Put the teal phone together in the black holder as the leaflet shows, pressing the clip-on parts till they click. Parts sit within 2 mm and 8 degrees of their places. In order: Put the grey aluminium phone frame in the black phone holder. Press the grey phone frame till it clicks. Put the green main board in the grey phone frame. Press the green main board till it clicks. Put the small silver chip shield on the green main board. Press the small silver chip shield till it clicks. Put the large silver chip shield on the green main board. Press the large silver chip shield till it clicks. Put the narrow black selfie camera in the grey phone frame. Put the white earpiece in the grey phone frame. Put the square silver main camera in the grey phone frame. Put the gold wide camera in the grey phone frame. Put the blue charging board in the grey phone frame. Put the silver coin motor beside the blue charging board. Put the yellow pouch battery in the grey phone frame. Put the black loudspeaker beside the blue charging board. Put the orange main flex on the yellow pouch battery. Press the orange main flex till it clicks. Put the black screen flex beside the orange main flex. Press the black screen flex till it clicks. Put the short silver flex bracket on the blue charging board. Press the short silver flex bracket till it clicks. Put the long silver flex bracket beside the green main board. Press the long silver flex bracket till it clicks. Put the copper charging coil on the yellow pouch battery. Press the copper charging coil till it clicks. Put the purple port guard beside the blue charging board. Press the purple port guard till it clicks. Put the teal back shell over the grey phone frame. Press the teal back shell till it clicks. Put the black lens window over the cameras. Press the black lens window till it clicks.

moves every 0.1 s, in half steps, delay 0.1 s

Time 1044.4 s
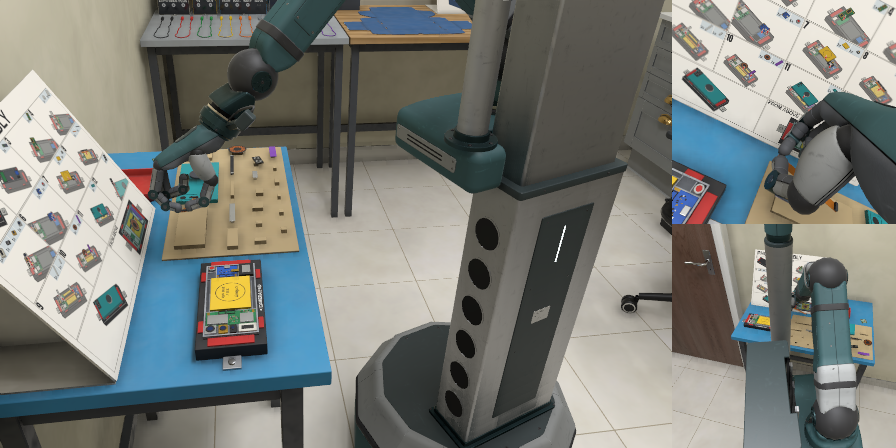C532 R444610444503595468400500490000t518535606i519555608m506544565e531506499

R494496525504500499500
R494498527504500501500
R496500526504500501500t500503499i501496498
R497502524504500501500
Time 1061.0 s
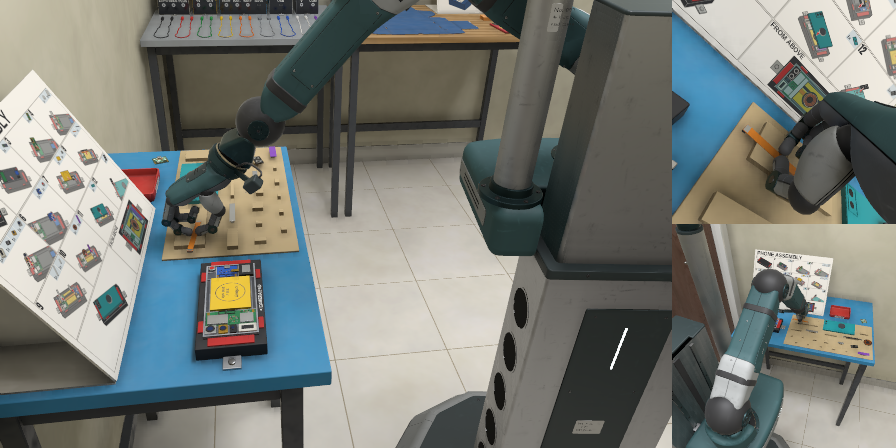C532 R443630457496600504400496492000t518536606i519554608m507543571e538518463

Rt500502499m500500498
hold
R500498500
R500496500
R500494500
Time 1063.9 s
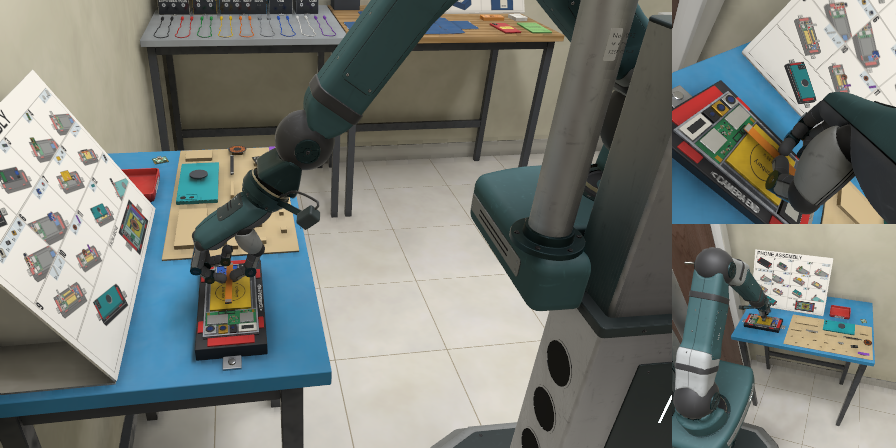C532 R465622415499600505402500479000t518536606i519554608m506543569e551503431

hold
hold
R501510503502498501500
R501518504502496501500
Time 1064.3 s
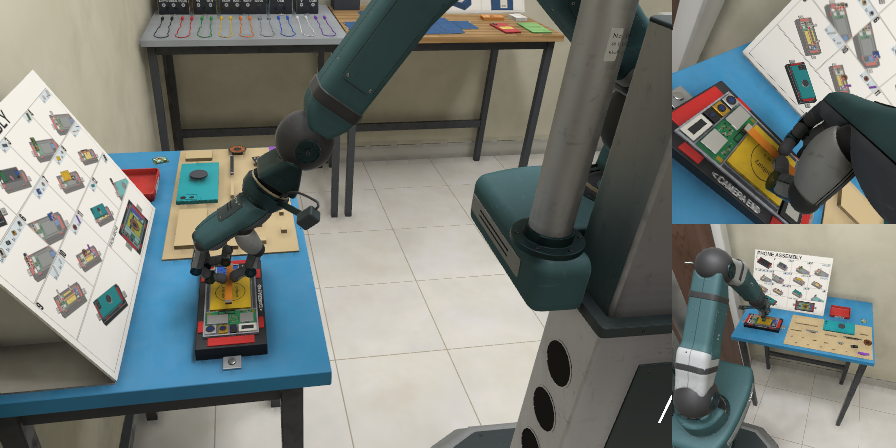C532 R465622415499600505402500479000t518536606i519554608m506543569e551503431

R501518503502496501500
R500512500502498501500
hold
hold
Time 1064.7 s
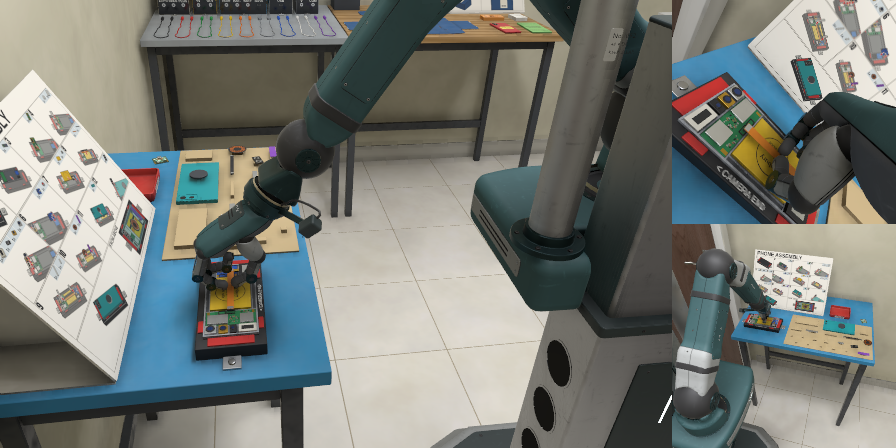C532 R465625416499600506403500477000t518536606i519554608m506543569e549505431

hold
R500502500
R500504500
hold
hold
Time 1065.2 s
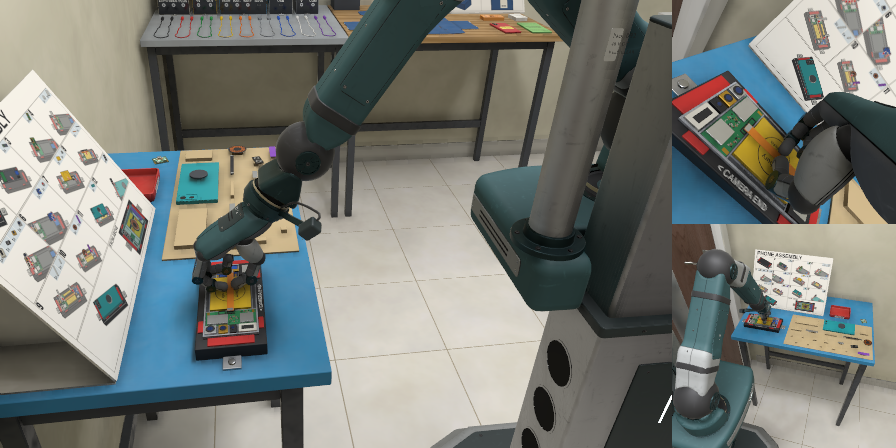C532 R465626416499600506403500477000t518536606i519554608m506543569e549505431

hold
Rt500501500i500499500
Rt500499500i500499500
Rt500498500i500502500
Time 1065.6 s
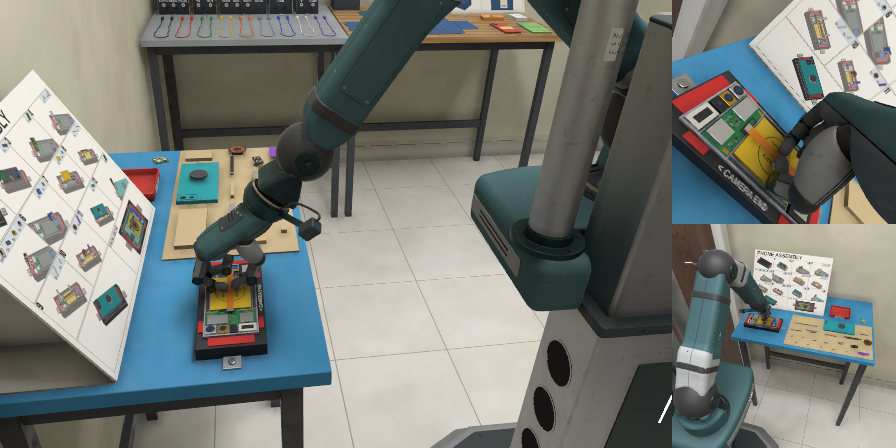C532 R465626416499600506403500477000t518536606i519554608m506543569e549505431

Rt500495500i499505499
Rt500493501i499509500m500500502
hold
Rt500499500m500499503
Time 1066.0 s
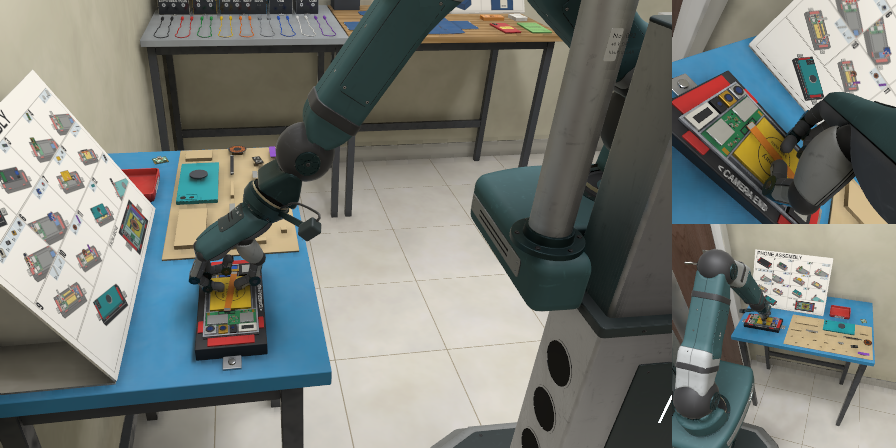C532 R465626416499600506403500477007t518530607i518560608m506543569e549505431

Rm500500502
Rm500501503
Rt500501500m500500502
Rm500500502
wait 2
R500490506501500504500
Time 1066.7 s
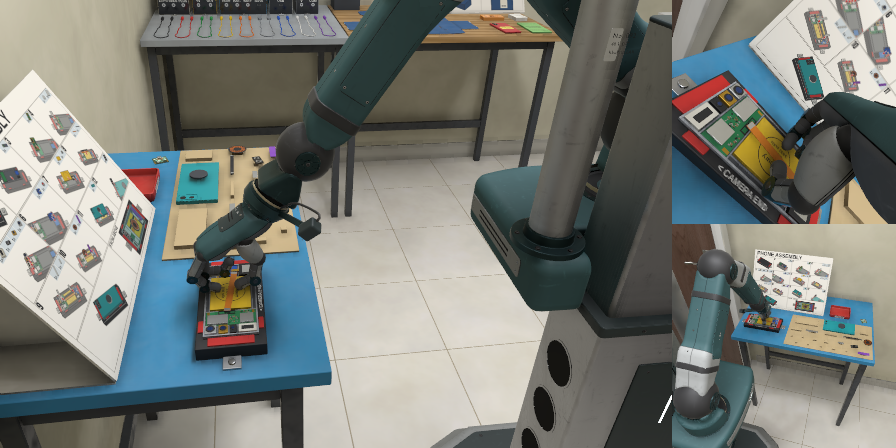C532 R465626416499600506403500477007t518531607i518563608m506543574e549505431

R500482515501500509500t500497500i500504500
R498486527500502513500
R497494537500504515500
R496498534500504513500
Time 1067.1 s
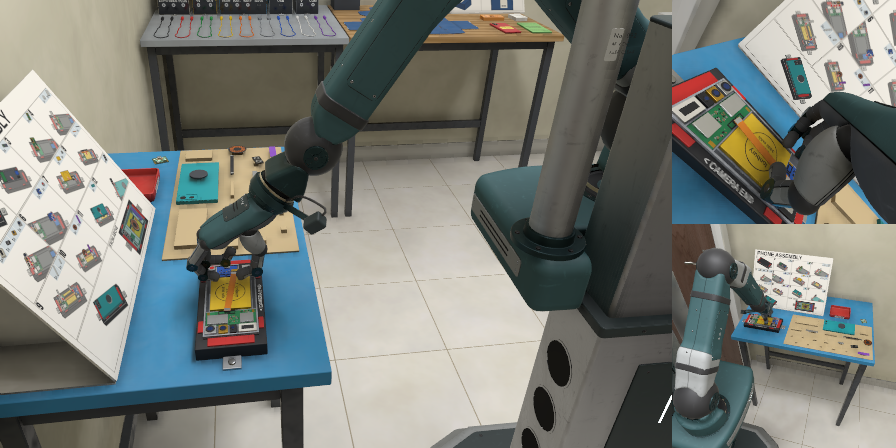C532 R464623420492599507403494478011t518528607i518566608m506543574e550504432

R499500525501502509500
R498506512
R500512506
R499512502
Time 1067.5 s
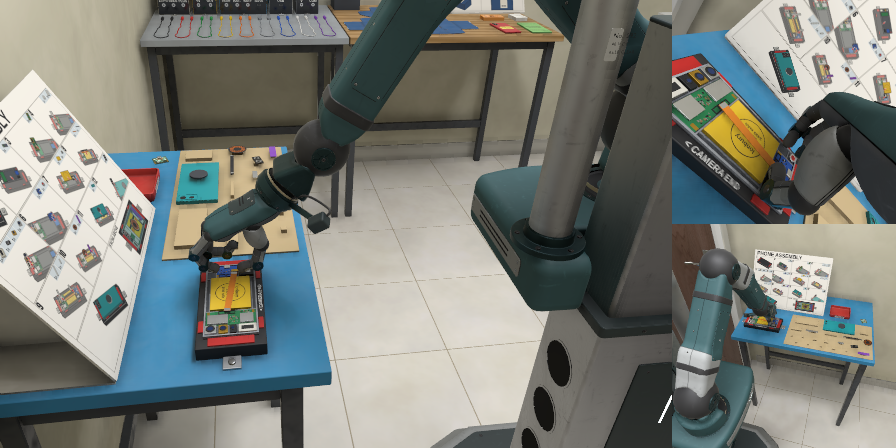C532 R464624424487599508403489480012t518528607i518567608m506543574e550504434

R500508500
R498504499
R494502500
R492500500
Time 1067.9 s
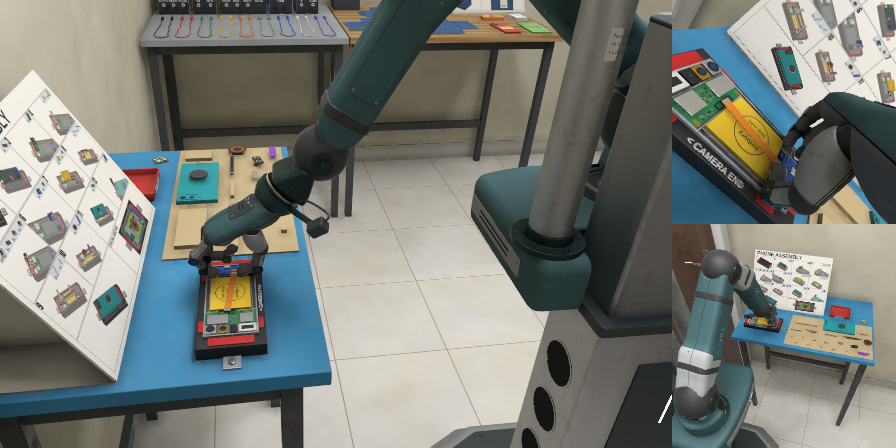C532 R463625424487599508403489480012t518528607i518567608m506543574e549505434

R492500500
Rt499499500
hold
R502498501
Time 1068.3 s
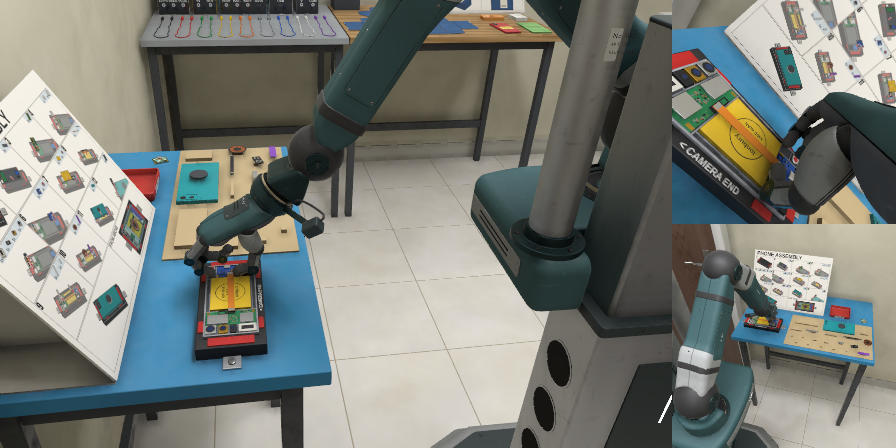C532 R462625424487599508403489480012t517527606i518567608m506543574e548506434

R504494501
R504484501
R502476501
R500482500
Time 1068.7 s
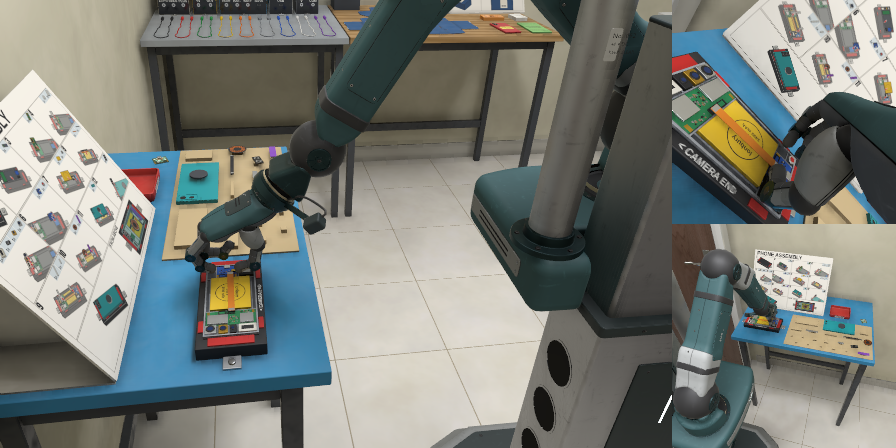C532 R462623424487599508403489480013t517527607i518567608m506543574e549504434

hold
hold
hold
R505500485498500499500
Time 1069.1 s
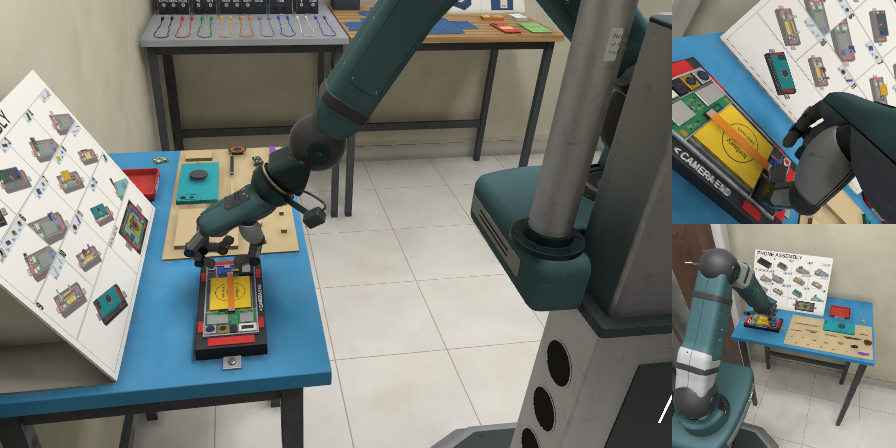C532 R462622424487599508403489480013t517527607i518567608m506543574e551503435

R508502469496498499500
R509504450496496499500
R511506438494494500500
R511504437494494500500
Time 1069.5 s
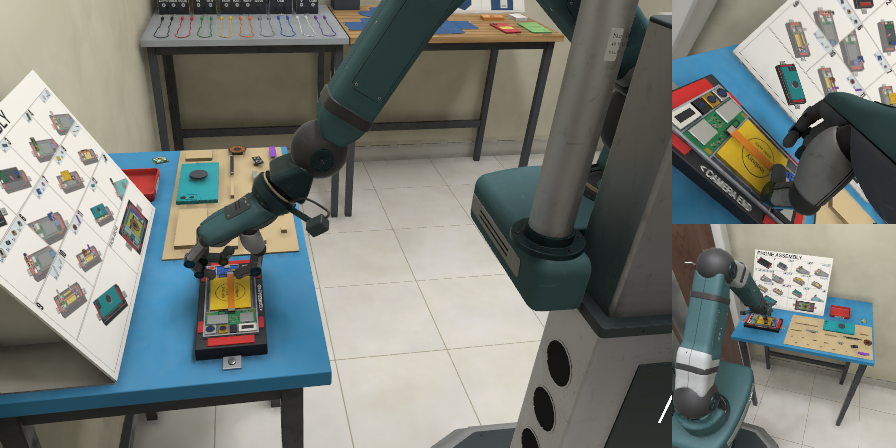C532 R464622417487599505403489478013t517527607i518567608m506543574e551503432

R512504441494496498500
R510502455494496498500
R508502469
R503508482
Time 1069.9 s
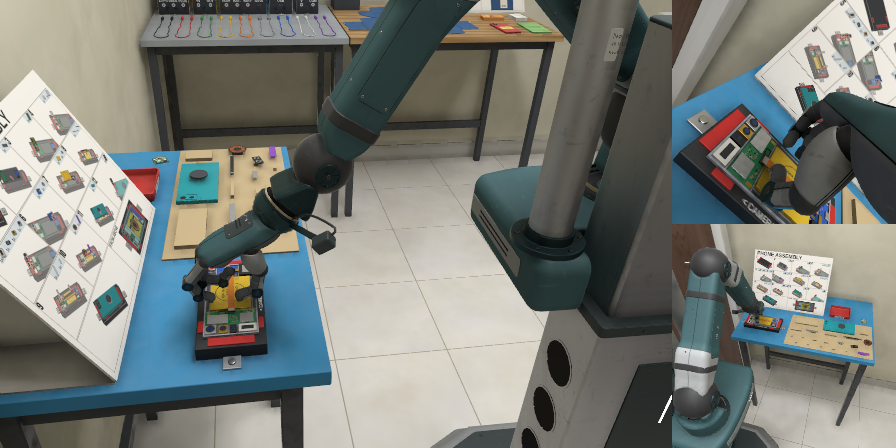C532 R466623406488599501404488475013t517527607i518567608m506543574e551504428

R502512494
R501512498
hold
R500502500
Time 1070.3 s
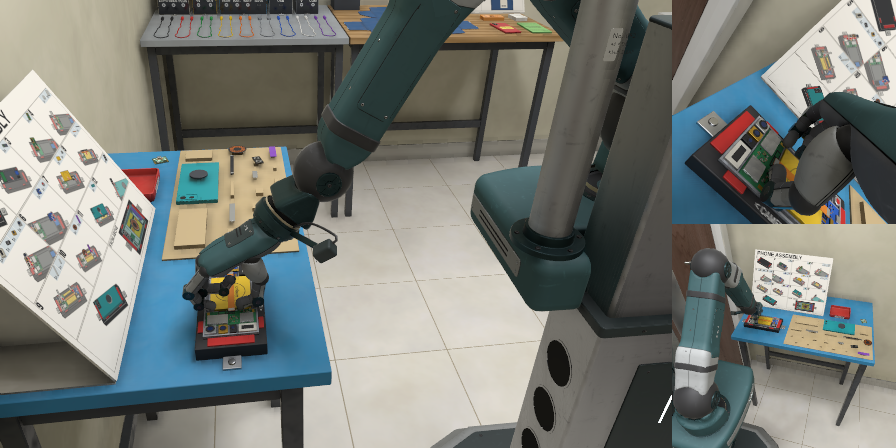C532 R466625404488599500404489475013t517527607i518567608m506543574e550505427

R498500499
R496500499
hold
hold
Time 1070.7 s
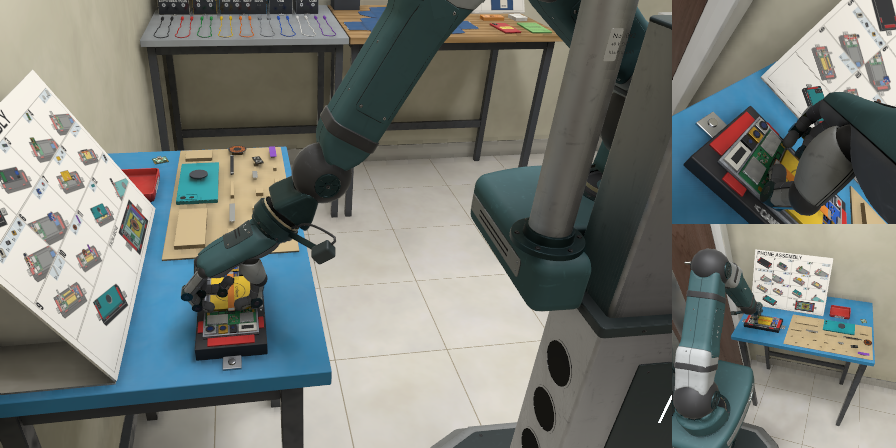C532 R465625404488599500404488475013t517527607i518567608m506543574e549506427

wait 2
R502496501
R504484501
R502476501
R503482499
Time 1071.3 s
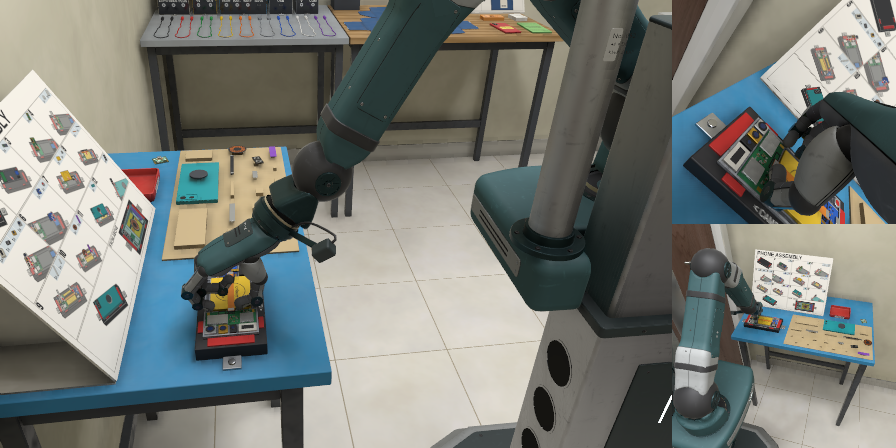C532 R466624404488599500404488475013t517527607i518567608m506543574e550505427

hold
hold
hold
R500496500
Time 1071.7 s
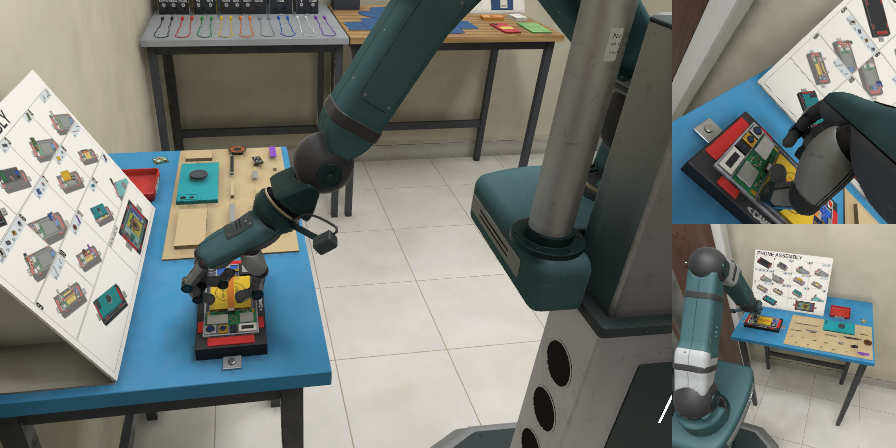C532 R466622404488599500404488475013t517527607i518567608m506543574e552503427

R498492506501502498500t501505500i500494500
R499492529500508492500
R500496552499514483500i500494500
R499498556499516483500t500502500i501494500
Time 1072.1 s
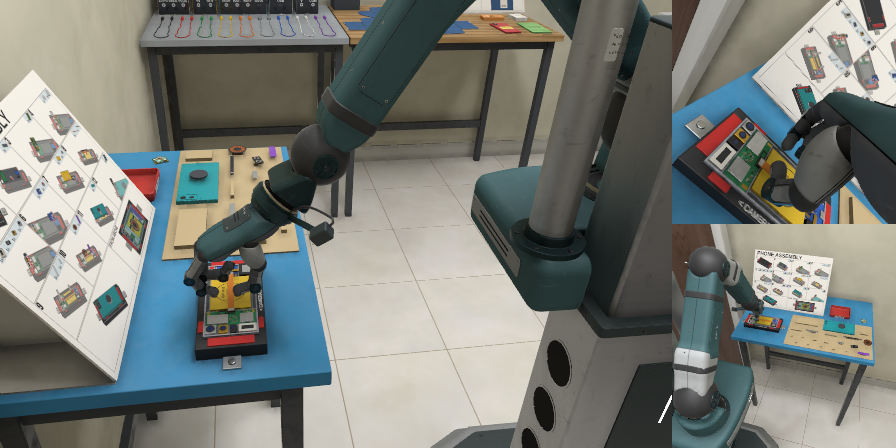C532 R466621408492600500403492479007t518531607i518562608m506543574e552503428

R499500544500512487500i501494500
R499500525t500502500i501494500
R501500511501502498500t500503499i501494499
R501500504t500504500i500495499
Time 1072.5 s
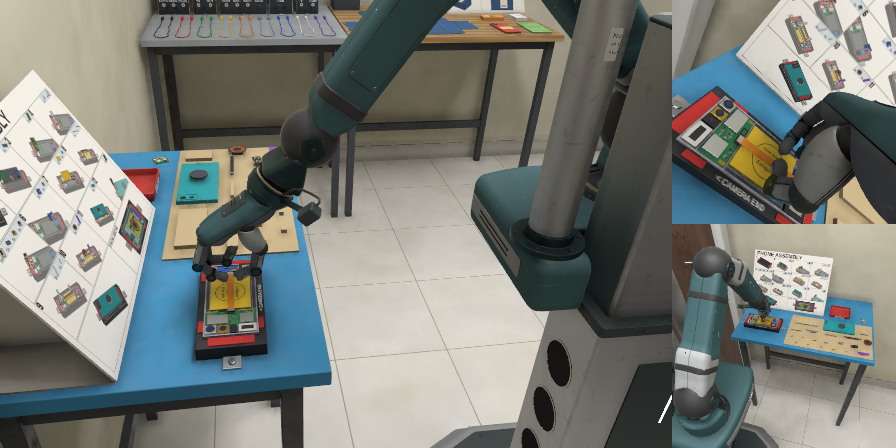C532 R466621415500600500401500486001t518533607i519555609m506543574e552502432

Rt500504500
R500510500t500504500
R500520500t500503500i500499500
R500522500t500504500
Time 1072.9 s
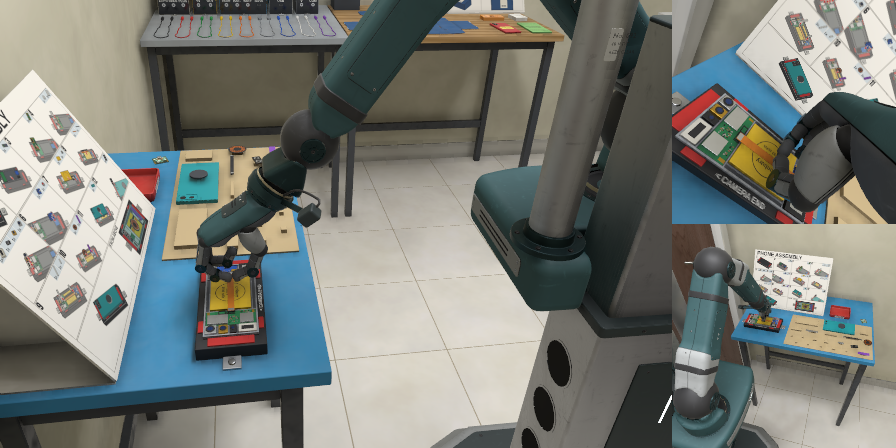C532 R466622416500600500401500486000t518538607i519552608m506543574e552503432

R500516500t500505500
R502514501500500500500t500501499i500498499
R504514501t501502498i501497498m500500498
R503514503m500500497
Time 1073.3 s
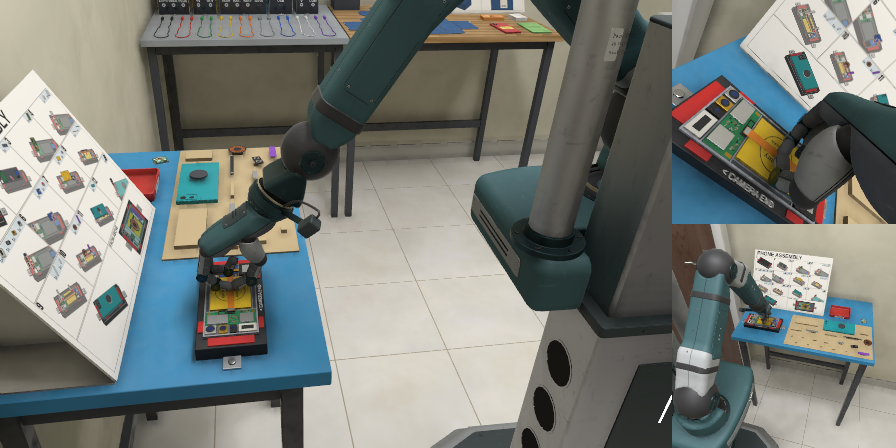C532 R466626416500600500401500486000t517540607i519552608m507543574e549505431

R506516502t501507496i501493496m500500497
R506518502t501512494i502489494m500500497
R508522502t502514492i503487493m500500497
R508524502m500500497
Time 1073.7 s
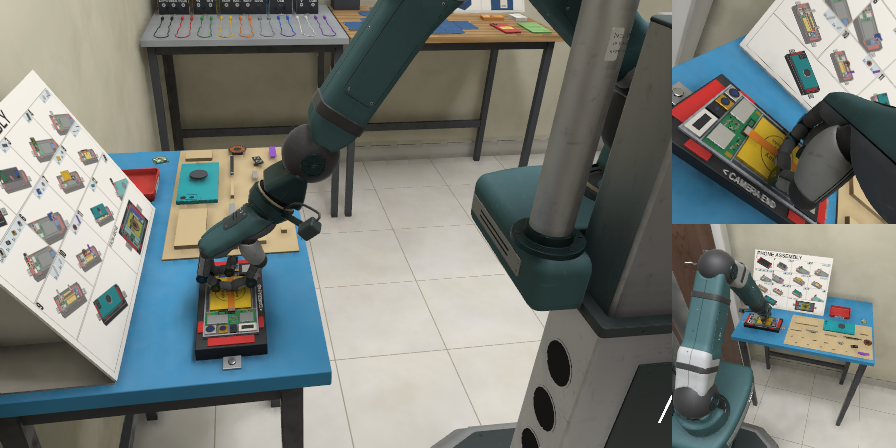C532 R466626416499600500401499486000t518541605i519551606m507543570e549505431

R510524503m500500497
Rm500500497
Rm500500497
R508516502m500500497
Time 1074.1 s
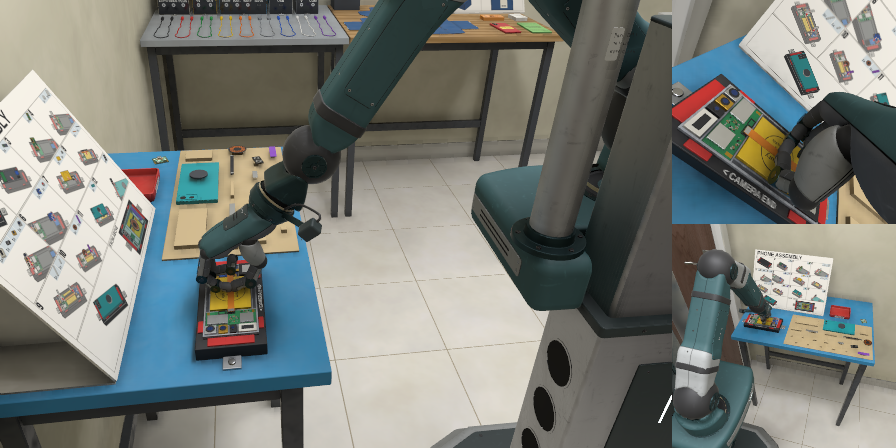C532 R466626416498600499401498486000t518541605i519551606m507543566e549505431

R506506502m500501498
R504496501m500501498
R502488501m500501499
R500488500m500501499
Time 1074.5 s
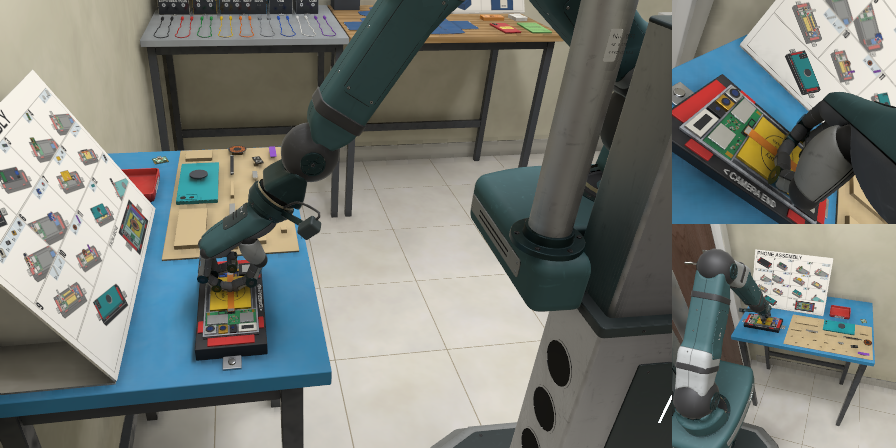C532 R466626416500600500401500486000t518541606i519550607m507544563e549505431

hold
hold
hold
R504490501499500502500t501512493i502490493m500500501
R510482501499500504500t501503496i501499497m500500502
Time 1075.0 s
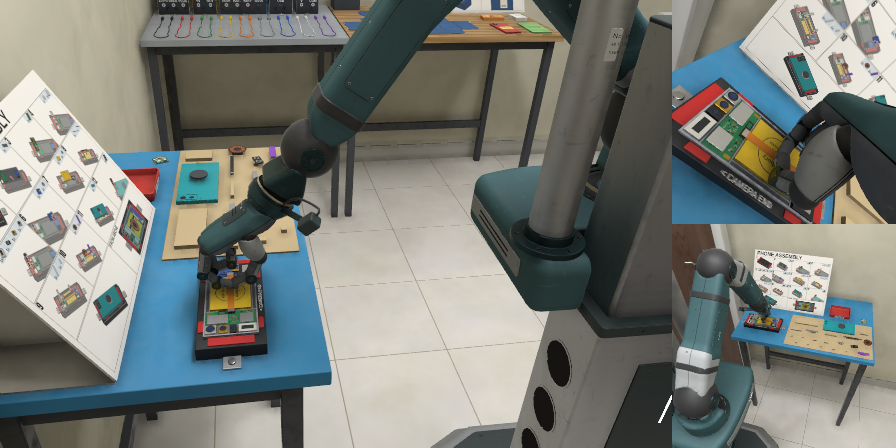C532 R466624416500600500401500486000t518541606i519550607m507545563e550504431

R523484501498500506500t500494499i499509500m500499506
R529490501500498506500t500490500i499512501m500497509
R519496500t500491502m500498508
Rt500496501i499505501m499500506
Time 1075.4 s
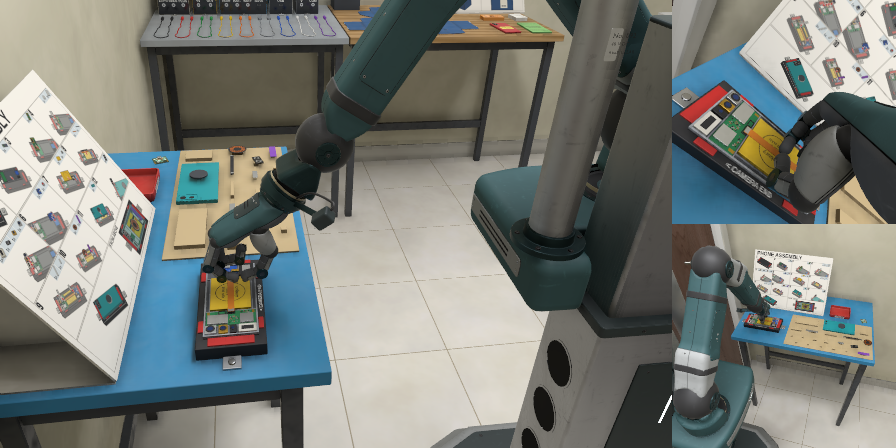C532 R470621416496600500401496485000t518536605i519558607m507543569e554501432

Ri499501500
hold
hold
B504500500
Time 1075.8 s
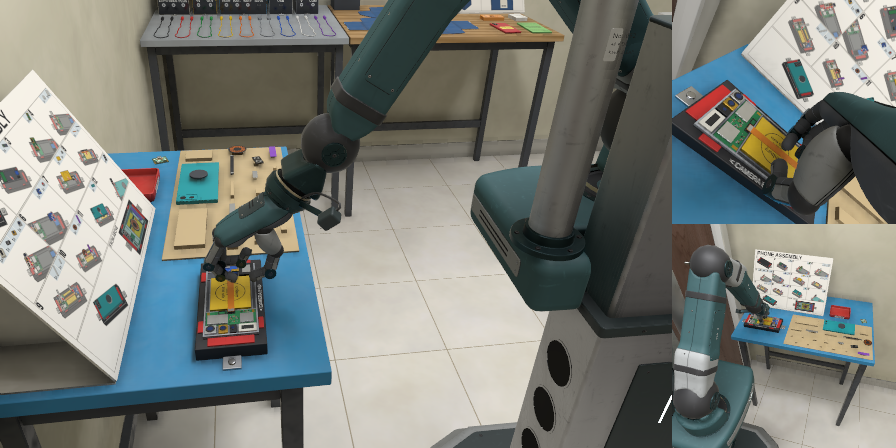C532 R471621416496600500401496485005t518532606i518562608m506543574e554500432

B512500500
R501500503 B522500499
B531500498
B539500498
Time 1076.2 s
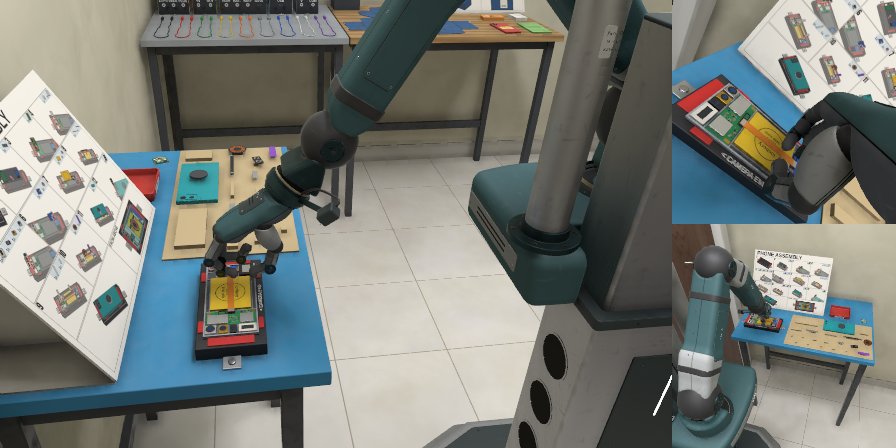C532 R470621420496600500401496485005t518532606i518562608m506543574e554500436

B547500498
B553500498
B559500498
Rt500501500 B564500499
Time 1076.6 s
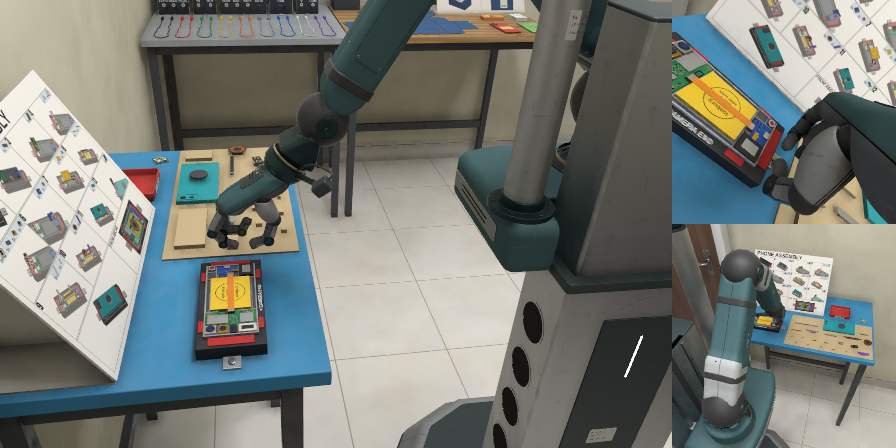C532 R468621439496600500401496485005t518532606i518562608m506543574e551500455

B568500499
B570500499
B572500499
B572500500
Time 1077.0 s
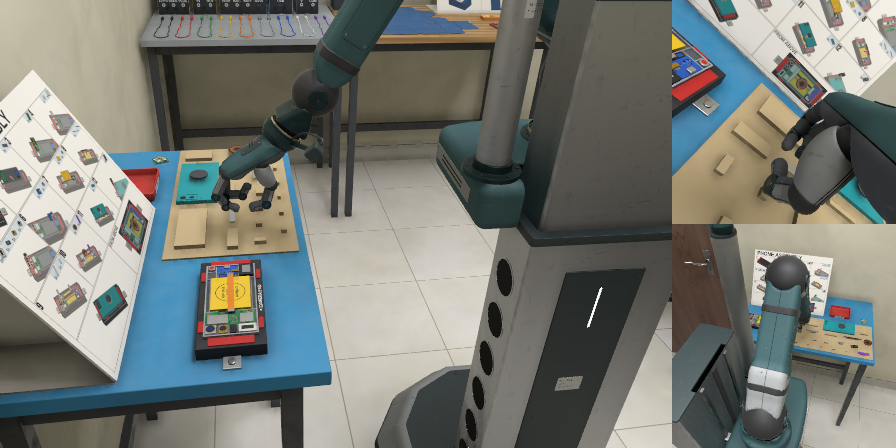C532 R464621468496600500401496485005t518533606i518562608m506543574e547500483

B571500500
B568500500
B565500500
B560500500
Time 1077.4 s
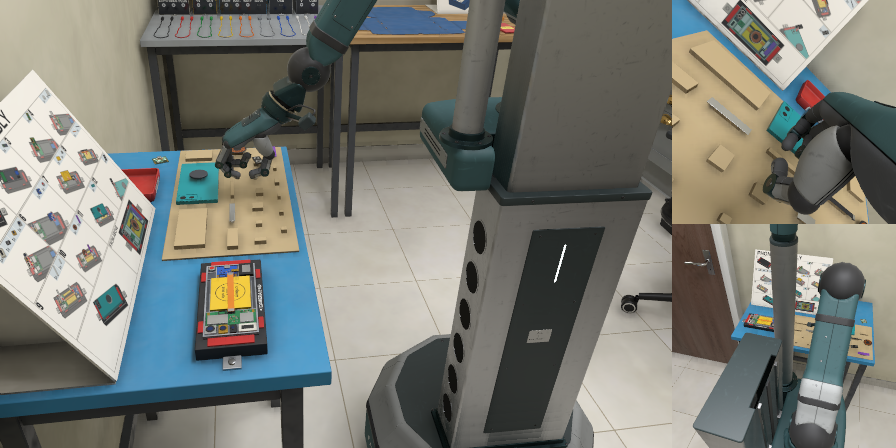C532 R460621497496600500401496485005t518533606i518562608m506543574e543500513

B555500499
B549500499
B541500500
B533500500
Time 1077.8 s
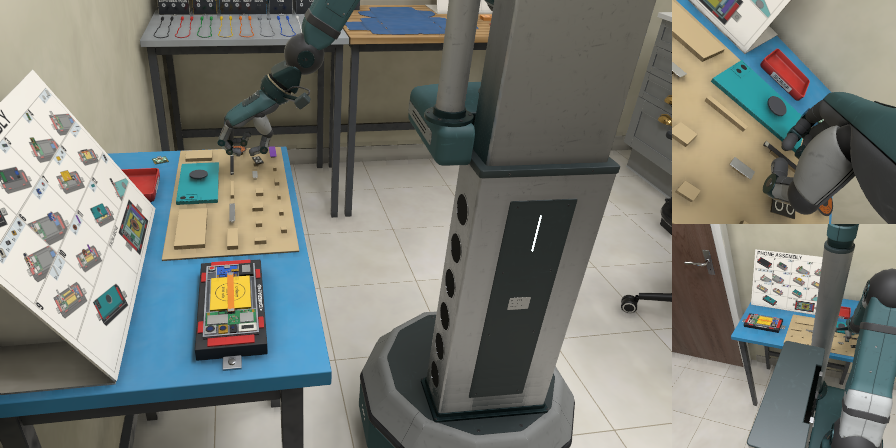C532 R456621521496600500401496485005t518533606i518562608m506543574e540500537

B524500500
B515500500
B506500500
hold
